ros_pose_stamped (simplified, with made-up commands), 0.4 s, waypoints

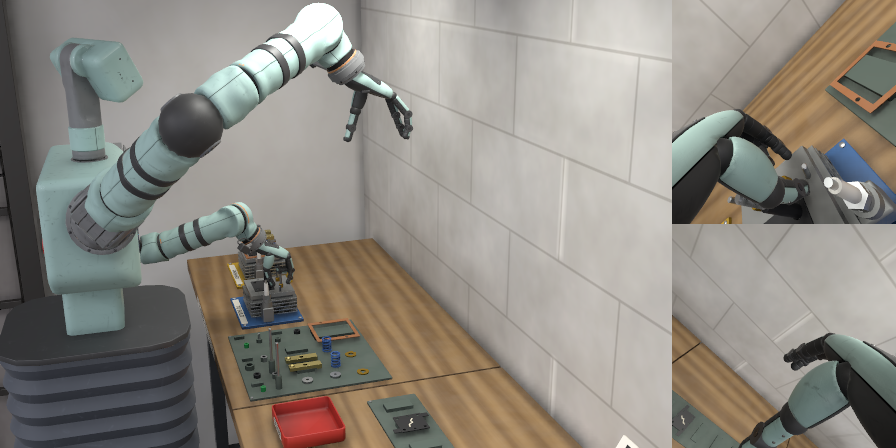R 484 -283 1464, 0 0 -100, 100 0 0, 81, tips 13 -10 103, 18 89 104, 3 90 105. L 404 322 976, 4 -1 -100, -100 -8 -4, 15, tips 12 -20 104, 13 -59 105, 5 -36 62. Base. Camera 85 -1639 1756, 22 93 -30, 97 -24 -3
right_pose: {position: {x: 0.4842, y: -0.2831, z: 1.4644}, orientation: {x: -0.707, y: -0.707, z: -0.001, w: 0.000}}
right_gripper: {position: 0.0806}
right_thumb: {thumb_x: 0.0126, thumb_y: -0.0103, thumb_z: 0.1033}
right_index: {index_x: 0.0178, index_y: 0.0890, index_z: 0.1043}
right_middle: {middle_x: 0.0034, middle_y: 0.0896, middle_z: 0.1053}
left_pose: {position: {x: 0.4042, y: 0.3219, z: 0.9756}, orientation: {x: -0.735, y: 0.678, z: -0.018, w: 0.008}}
left_gripper: {position: 0.0152}
left_thumb: {thumb_x: 0.0123, thumb_y: -0.0198, thumb_z: 0.1045}
left_index: {index_x: 0.0129, index_y: -0.0589, index_z: 0.1053}
left_middle: {middle_x: 0.0052, middle_y: -0.0364, middle_z: 0.0620}
base: {forward: 0.0000, left: 0.0000, turn_left: 0.000}

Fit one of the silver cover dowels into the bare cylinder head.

right_pose: {position: {x: 0.4846, y: -0.2831, z: 1.4641}, orientation: {x: -0.707, y: -0.707, z: -0.001, w: 0.000}}
left_pose: {position: {x: 0.4139, y: 0.3211, z: 0.9851}, orientation: {x: -0.732, y: 0.681, z: -0.002, w: -0.002}}
left_gripper: {position: 0.0259}
left_thumb: {thumb_x: 0.0124, thumb_y: -0.0125, thumb_z: 0.1043}
left_index: {index_x: 0.0128, index_y: -0.0655, index_z: 0.1052}
left_middle: {middle_x: 0.0052, middle_y: -0.0363, middle_z: 0.0620}
base: {forward: 0.0000, left: 0.0001, turn_left: 0.000}
